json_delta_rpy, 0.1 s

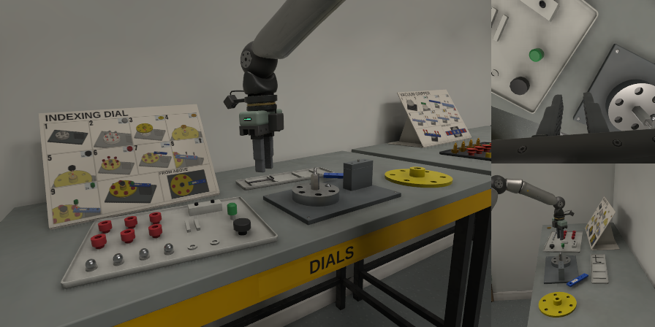R 291 -511 121, 0 0 -100, -86 -50 0, 26. Camera 587 10 260, -42 -88 -22, -89 44 -6

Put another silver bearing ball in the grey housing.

{"arm": {"position": {"x": 25.9, "y": 5.9, "z": -2.8}, "rotation": {"roll": 0.0, "pitch": 0.0, "yaw": 1.8}, "grip": 0.26}}
